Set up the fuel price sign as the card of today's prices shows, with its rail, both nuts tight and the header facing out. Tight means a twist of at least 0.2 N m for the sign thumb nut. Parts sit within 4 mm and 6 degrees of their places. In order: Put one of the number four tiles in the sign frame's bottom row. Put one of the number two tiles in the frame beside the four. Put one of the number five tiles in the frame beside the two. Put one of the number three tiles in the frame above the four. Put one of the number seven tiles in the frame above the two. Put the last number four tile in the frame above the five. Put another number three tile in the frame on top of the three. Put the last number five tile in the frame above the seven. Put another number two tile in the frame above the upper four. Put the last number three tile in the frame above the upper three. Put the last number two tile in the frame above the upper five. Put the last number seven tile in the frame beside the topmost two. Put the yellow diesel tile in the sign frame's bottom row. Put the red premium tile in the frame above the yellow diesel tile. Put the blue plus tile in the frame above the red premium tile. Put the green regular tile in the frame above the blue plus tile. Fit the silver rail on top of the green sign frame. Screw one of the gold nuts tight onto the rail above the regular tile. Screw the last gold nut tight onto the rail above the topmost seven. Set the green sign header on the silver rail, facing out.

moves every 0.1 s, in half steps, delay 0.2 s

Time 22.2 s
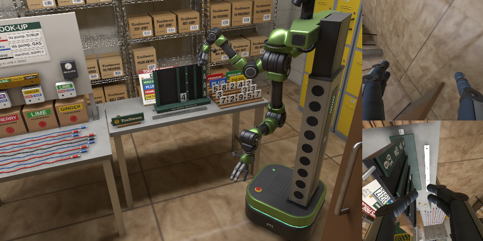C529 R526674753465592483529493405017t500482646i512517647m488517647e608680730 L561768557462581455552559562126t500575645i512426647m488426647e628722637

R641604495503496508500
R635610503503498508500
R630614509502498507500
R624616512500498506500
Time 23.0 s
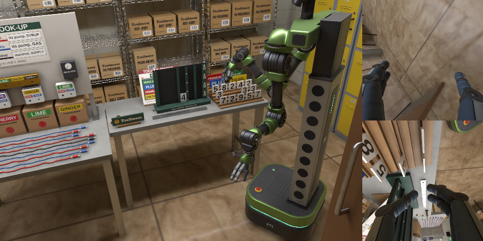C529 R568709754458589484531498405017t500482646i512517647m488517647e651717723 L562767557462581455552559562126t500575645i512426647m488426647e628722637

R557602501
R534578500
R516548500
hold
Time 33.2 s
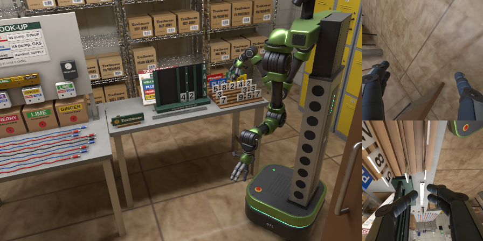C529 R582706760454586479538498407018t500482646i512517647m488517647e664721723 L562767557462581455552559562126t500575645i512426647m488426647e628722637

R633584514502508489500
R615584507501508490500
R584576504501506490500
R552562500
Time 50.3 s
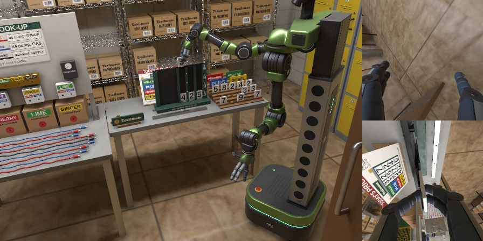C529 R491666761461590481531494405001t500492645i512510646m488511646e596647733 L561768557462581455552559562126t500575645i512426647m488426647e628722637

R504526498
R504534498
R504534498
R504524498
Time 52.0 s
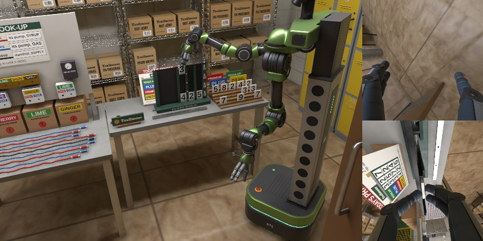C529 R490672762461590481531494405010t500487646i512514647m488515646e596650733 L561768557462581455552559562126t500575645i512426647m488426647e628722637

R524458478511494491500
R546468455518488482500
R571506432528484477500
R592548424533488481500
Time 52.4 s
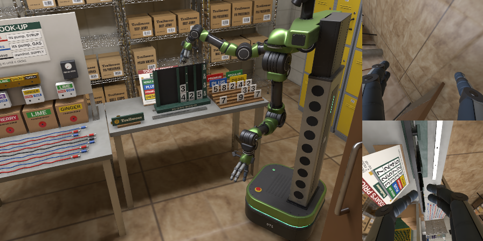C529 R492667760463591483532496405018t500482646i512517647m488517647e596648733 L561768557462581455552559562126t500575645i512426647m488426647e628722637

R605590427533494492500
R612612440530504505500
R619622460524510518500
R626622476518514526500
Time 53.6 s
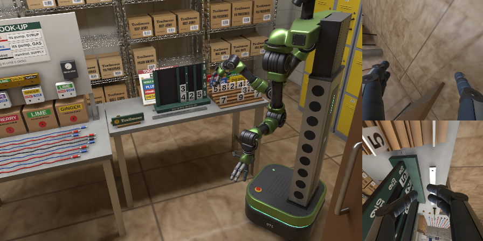C529 R547711749452587503525517405018t500482646i512517647m488517647e644715716 L562768557462581455552559562126t500575645i512426647m488426647e628722637

R577588503474492488500
R550568500481494492500
R527542499
R511522499
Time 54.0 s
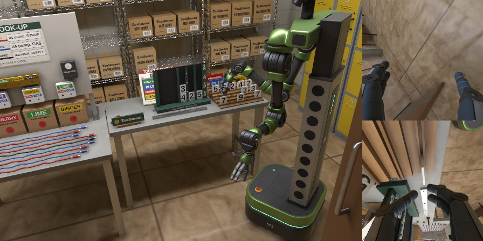C529 R564728750459590485530498405018t500482646i512517647m488517647e663721717 L562767557462581455552559562126t500575645i512426647m488426647e628722637

R506506500
hold
hold
R500514500
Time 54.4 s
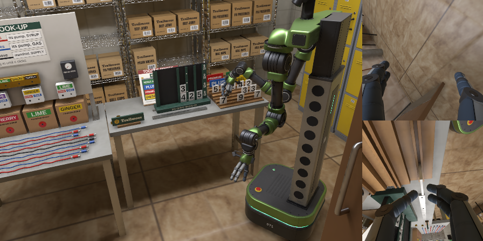C529 R565731750460590483530496405018t500482646i512517647m488517647e664722717 L562768557462581455552559562126t500575645i512426647m488426647e628722637

R498532499500498500500
R498548499
R501554498t500505500i500495500m500495500
R503544500500500500500t500506500m500494500
R503530500t500506500i500494500m500494500
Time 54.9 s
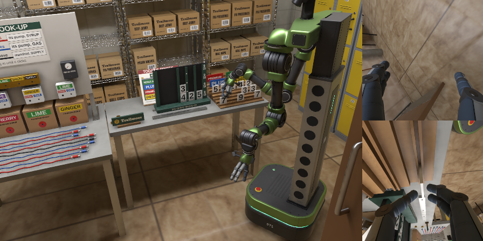C529 R565735750460590483531496405018t500482646i512517647m488517647e666722716 L562768557462581455552559562126t500575645i512426647m488426647e628722637

Rt500506500i500494500m500494500
Rt500506500i500494500m500494500
Rt500506500i500494500m500494500
Rt500503499i500498499m500497499
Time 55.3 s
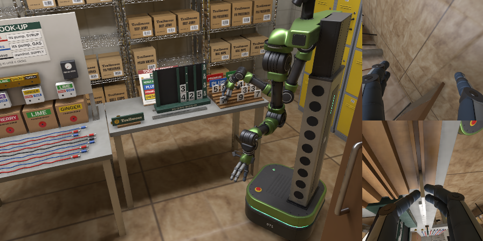C529 R565741750460590483531495405005t500488646i512511647m488511647e668722715 L562768557462581455552559562126t500575645i512426647m488426647e628722637

Rt500506496i500495497m500495497
Rt500509495i500493496m500493496
R501490498t500510495
R501470498t500509496
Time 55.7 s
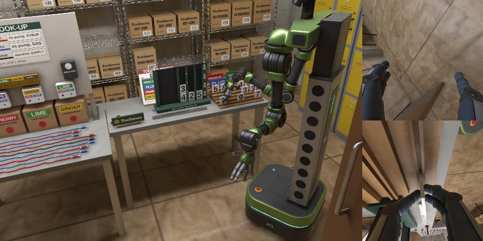C529 R565741750460590483531496405002t500490646i512509647m488509647e668722715 L562768557462581455552559562126t500575645i512426647m488426647e628722637

R497438500
R489402501
R469376502
R443362501500498500500
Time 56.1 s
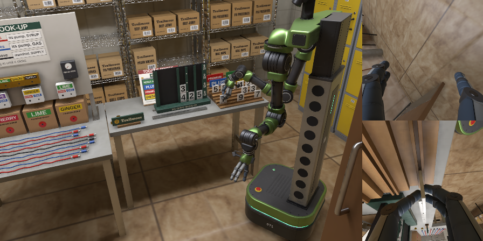C529 R565736750460590483531496405001t500490645i512509647m488509647e667722716 L562767557462581455552559562126t500575645i512426647m488426647e628722637

R419358502
R405358500502498501500
R398360499502498501500
R398360499
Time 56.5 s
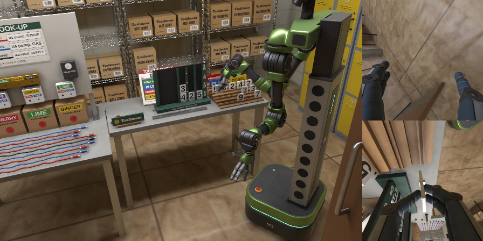C529 R555715750460590483532496405001t500490645i512509647m488509647e651717721 L562767557462581455552559562126t500575645i512426647m488426647e628722637

R398360502502498501500
R397360506
R396362516502500501500
R394366525502502501500
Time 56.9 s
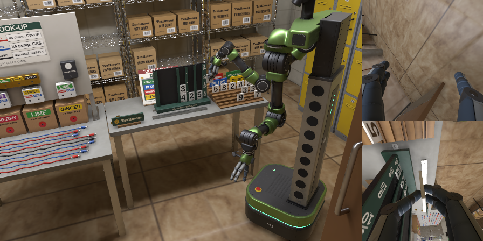C529 R538692750460590483533497406001t500491645i512509647m488509647e629704725 L561768557462581455552559562126t500575645i512426647m488426647e628722637

R394378538
R395394549500504500500
R408422555
R427452551
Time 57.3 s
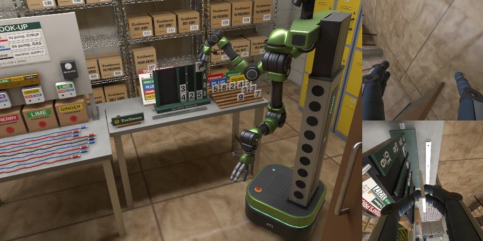C529 R520672754460590484532497405001t500491645i512509647m488509647e610683729 L561768557462581455552559562126t500575645i512426647m488426647e628722637

R452478538
R475492523
hold
hold
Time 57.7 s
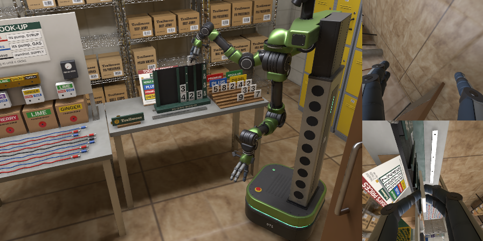C529 R508664761461590484531496405001t500491645i512509647m488509647e601666734 L561768557462581455552559562126t500575645i512426647m488426647e628722637

hold
hold
R501504508
R500510518500498500500
R498514524
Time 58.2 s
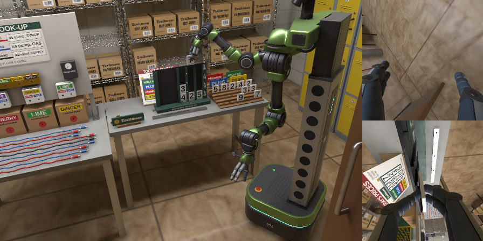C529 R507664762460590484531497405001t500491645i512509647m488509647e601665734 L562768557462581455552559562126t500575645i512426647m488426647e628722637

R498514527
R497514519
R501514511
R502520504
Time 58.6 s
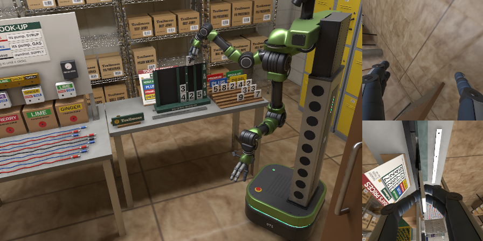C529 R506666765460590484532497405001t500491645i512509647m488509647e602664736 L561768557462581455552559562126t500575645i512426647m488426647e628722637

R504528501
R504534498
R504534498
R504524498
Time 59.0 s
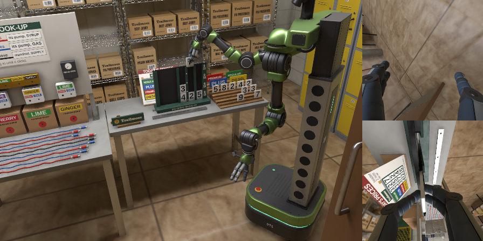C529 R506669766460590483532497405001t500491645i512509647m488509647e602666736 L561768557462581455552559562126t500575645i512426647m488426647e628722637

hold
hold
hold
R503496500t500504498i500496498m500496498
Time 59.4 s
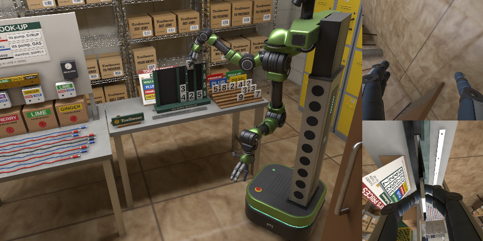C529 R506674766460590484532497405001t500491645i512509647m488509647e603669736 L561768557462581455552559562126t500575645i512426647m488426647e628722637

R503494500t500501500i500499500m500499500
Rt500498500i500502500m500501500
R503492500t500497500i500503500m500503500
R503492500t500496500i500504500m500504500
R503488500t500494500i500506500m500507500
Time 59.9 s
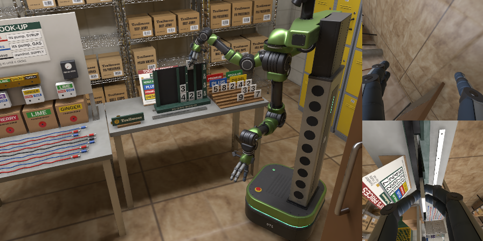C529 R506673766460590484532497405003t500489646i512510647m488510647e603669736 L561768557462581455552559562126t500575645i512426647m488426647e628722637

R503476500
R506460505
R523446528
R548442557499500502500
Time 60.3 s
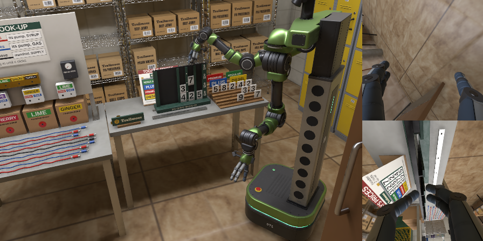C529 R506672766460590484532497405015t500484646i512515647m488516647e603668736 L561768557462581455552559562126t500575645i512426647m488426647e628722637

R579456586499500504500
R601480603498500506500
R619508604499498504500
R628526597499498504500
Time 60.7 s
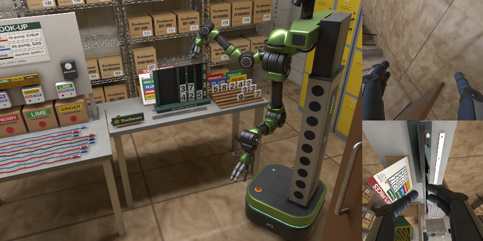C529 R511663773459590483532497405017t500482646i512517647m488517647e604665741 L561768557462581455552559562126t500575645i512426647m488426647e628722637

R635546579
R638562563499496502500
R639578543
R636588529
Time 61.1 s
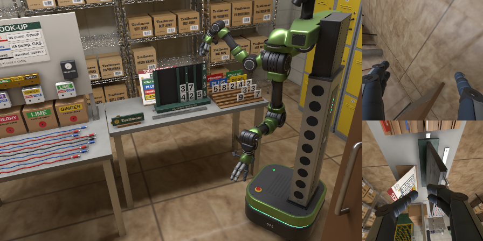C529 R530666789457589483532497405017t500482646i512517647m488517647e614676751 L562767557462581455552559562126t500575645i512426647m488426647e628722637

R635594518498496499500
R633596511
R635596508497498497500
R635596508498500496500
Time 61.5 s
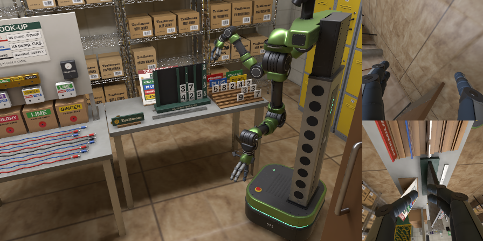C529 R552680796457588482534497406017t500482646i512517647m488517647e629692753 L562767557462581455552559562126t500575645i512426647m488426647e628722637

R637594509
R637592509501502496500
R637592509500504497500
R634592510501504496500
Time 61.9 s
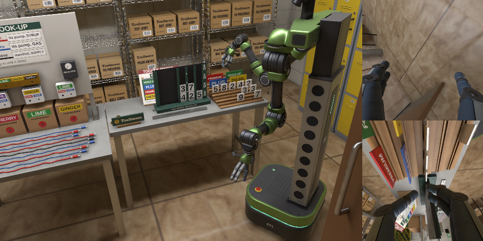C529 R574696798458589481534496406017t500482646i512517647m488517647e646706749 L562767557462581455552559562126t500575645i512426647m488426647e628722637

R623594508500504497500
R604594505500504497500
R574584503
R544568501501502498500
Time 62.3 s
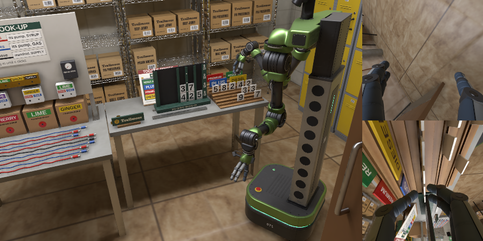C529 R595711800459589482532496406017t500482646i512517647m488517647e662716740 L562767557462581455552559562126t500575645i512426647m488426647e628722637

R521542500
hold
hold
R501500498
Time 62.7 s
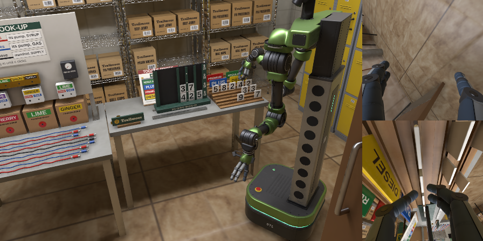C529 R605723801460590482531495405017t500482646i512517647m488517647e670720733 L562767557462581455552559562126t500575645i512426647m488426647e628722637

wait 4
R500498497
hold
hold
hold
R501514498
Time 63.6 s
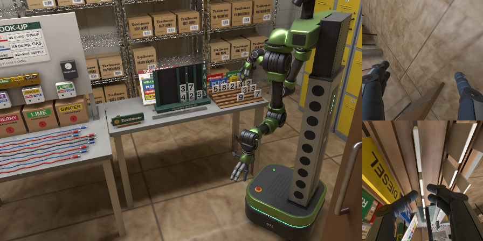C529 R605724801460590483531496405017t500482646i512517647m488517647e671720732 L562767557462581455552559562126t500575645i512426647m488426647e628722637

R502530501
R502546501
R503550500t500505500i500495500m500494500
R501542498t500506500i500494500
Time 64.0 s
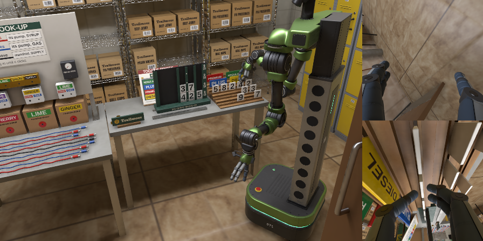C529 R605726801460590483531496405017t500482646i512517647m488517647e671720732 L562767557462581455552559562126t500575645i512426647m488426647e628722637

R501530498i500494500m500494500
Rt500506500i500494500m500493500
Rt500506500i500494500m500493500
Rt500506500i500494500m500493500
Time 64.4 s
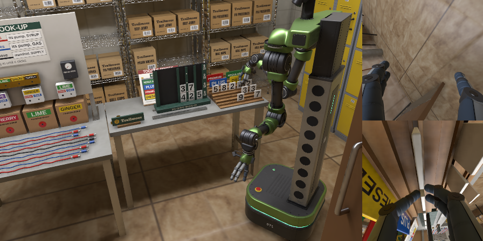C529 R605733801460590483531496405006t500488646i512511647m488512647e673721729 L562767557462581455552559562126t500575645i512426647m488426647e628722637

Rt500503498i500497498m500497498
Rt500506496i500495497m500495496
Rt500509495i500493496m500493496
R501490498
R501472498
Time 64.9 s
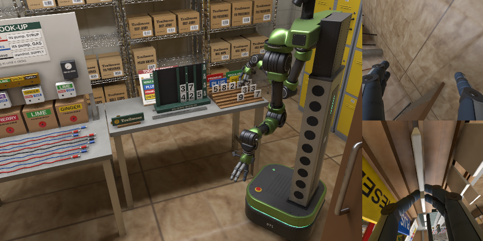C529 R605734801460590483531496405002t500490646i512509647m488509647e673722728 L562767557462581455552559562126t500575645i512426647m488426647e628722637

R501442498
R501410498
R498380496
R494358489502500501500
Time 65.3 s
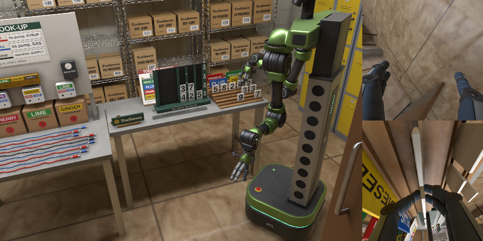C529 R605730801460590483531496405001t500490645i512509647m488509647e672721730 L562767557462581455552559562126t500575645i512426647m488426647e628722637

R484346481504500501500
R474344472506498502500
R455350464508498507500
R433364455508496509500
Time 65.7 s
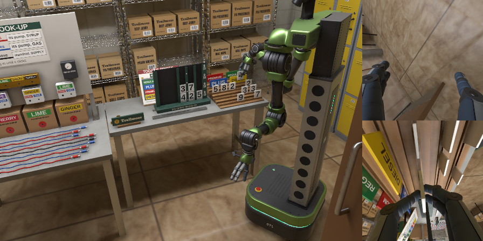C529 R604710800459590484531497405001t500490645i512509647m488509647e666717739 L562767557462581455552559562126t500575645i512426647m488426647e628722637

R411380447508496509500
R392400442505494510500
R378418437
R369434432498496506500
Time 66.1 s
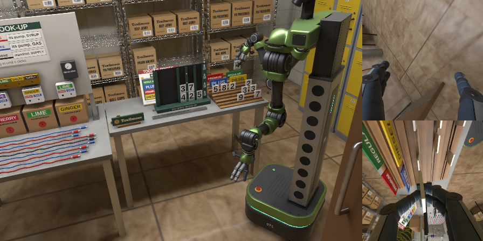C529 R594687794456589487532503405001t500490645i512509647m488509647e654710748 L562767557462581455552559562126t500575645i512426647m488426647e628722637

R365446427494498500500
R364456422491500498500
R365460421491502495500
R363462420492502493500
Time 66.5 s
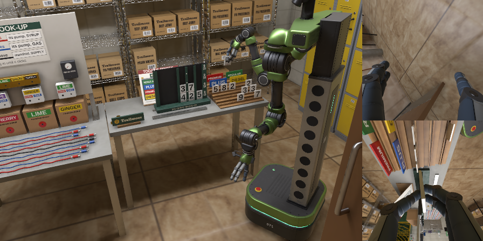C529 R574675783454588486534503406001t500490645i512509647m488509647e638702747 L562767557462581455552559562126t500575645i512426647m488426647e628722637

R362460424495504493500
R360456433498504493500
R362460452500504494500
R365468479501504496500
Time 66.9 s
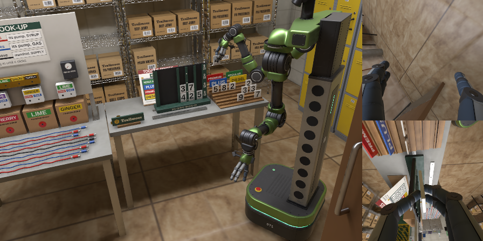C529 R552669770457589483533498406001t500490645i512509647m488509647e622692742 L562767557462581455552559562126t500575645i512426647m488426647e628722637

R384480503
R414492521
R446500522
R476502519
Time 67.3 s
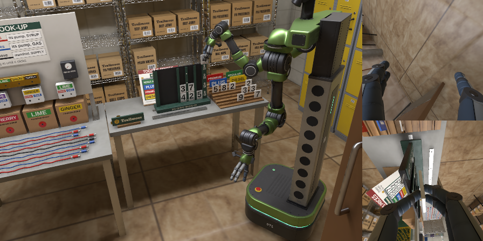C529 R529664764460590483531496405001t500490645i512509647m488509647e609679737 L561768557462581455552559562126t500575645i512426647m488426647e628722637

hold
hold
hold
hold
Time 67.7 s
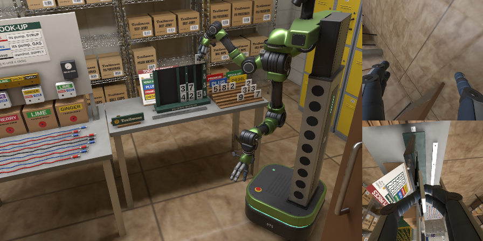C529 R522664766460590484531496405001t500490645i512509647m488509647e607674738 L561768557462581455552559562126t500575645i512426647m488426647e628722637

hold
hold
R504498501
hold
R504498501
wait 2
R502504507
R498510514500498500500
R497514521
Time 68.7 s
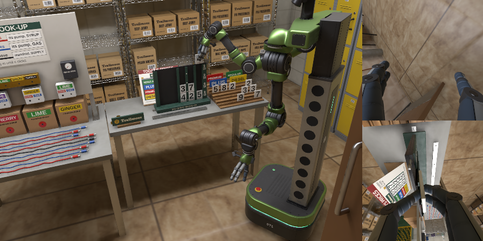C529 R522664767460590484531497405001t500490645i512509647m488509647e607675738 L561768557462581455552559562126t500575645i512426647m488426647e628722637

R496514523
R497514519500498500500
R501514511
R502520504
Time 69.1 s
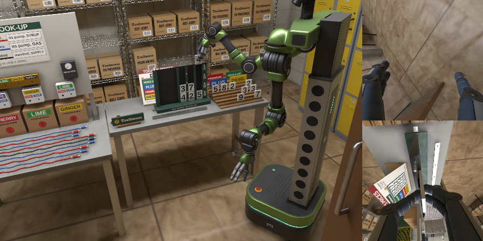C529 R522666770460590483532497405001t500490645i512509647m488509647e608675739 L561768557462581455552559562126t500575645i512426647m488426647e628722637

R503526500
R504532498
R504532498
R504522498
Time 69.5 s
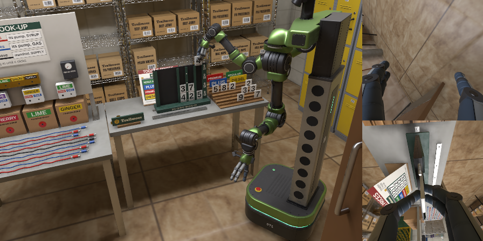C529 R521669771460590483532497405001t500490645i512509647m488509647e609676740 L562768557462581455552559562126t500575645i512426647m488426647e628722637

hold
hold
hold
R503496500t500506498i500495498m500495498
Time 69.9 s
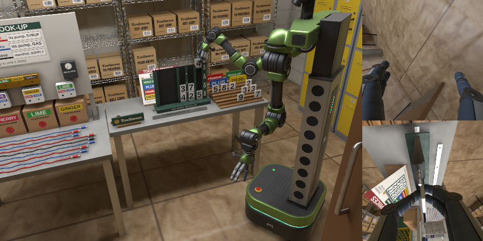C529 R521674771460590483532497405001t500490645i512509647m488509647e610679739 L561768557462581455552559562126t500575645i512426647m488426647e628722637

R503494500t500502499i500498499m500498499
R503492500t500499500i500501500m500501500
R503492500t500498500i500502500m500502500
R503492500t500497500i500503500m500503500
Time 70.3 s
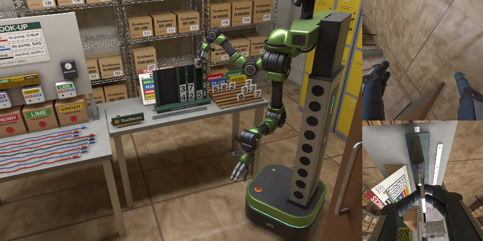C529 R521673771460590483532497405002t500490646i512509647m488509647e610679739 L561768557462581455552559562126t500575645i512426647m488426647e628722637

R503490500t500496500i500504500m500504500
R503476500t500494500i500506500m500507500
R507458501m500505500
R529434506
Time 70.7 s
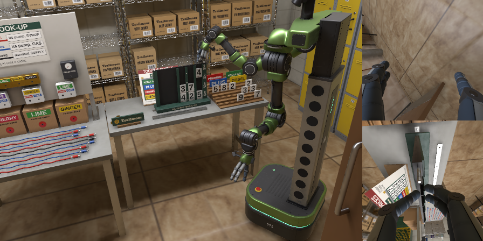C529 R521672770460590483532497405011t500485646i512514647m488514647e610678739 L561768557462581455552559562126t500575645i512426647m488426647e628722637

R558424513500500503500
R600444522502498504500
R633482527502498504500
R649526526502496504500
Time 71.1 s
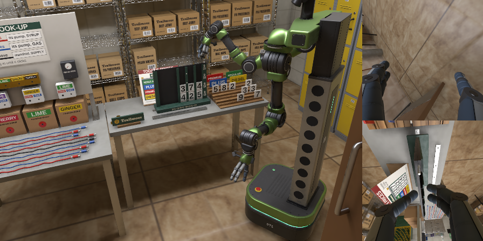C529 R526662772460590483532497405017t500482646i512517647m488517647e608675741 L561768557462581455552559562126t500575645i512426647m488426647e628722637

R651558524500496506500
R646582520
R639598516499496502500
R633608514
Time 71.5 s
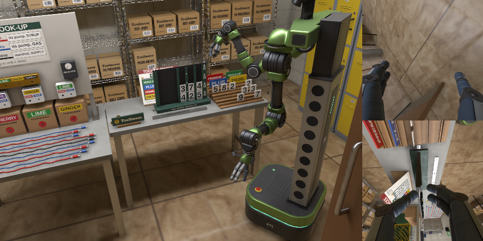C529 R548666776457589484534499406018t500482646i512517647m488517647e618686745 L562767557462581455552559562126t500575645i512426647m488426647e628722637

R627614512
R624616512497498500500
R624616512496500499500
R627612512497502497500
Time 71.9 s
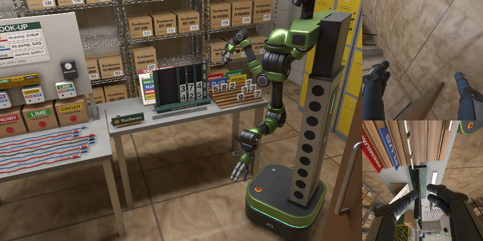C529 R569683779456588483535499406018t500482646i512517647m488517647e637703744 L562767557462581455552559562126t500575645i512426647m488426647e628722637

R628610510498504496500
R627610509500504494500
R624610506500504494500
R612610504500504494500
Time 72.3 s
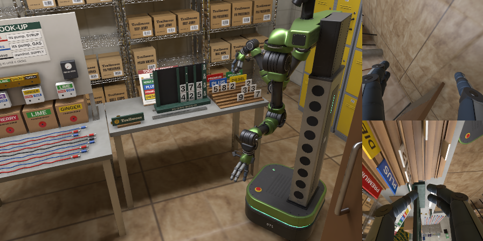C529 R590702782457589482534497406018t500482646i512517647m488517647e657716736 L562767557462581455552559562126t500575645i512426647m488426647e628722637

R595608503500506494500
R565594501
R540574500
R518546497
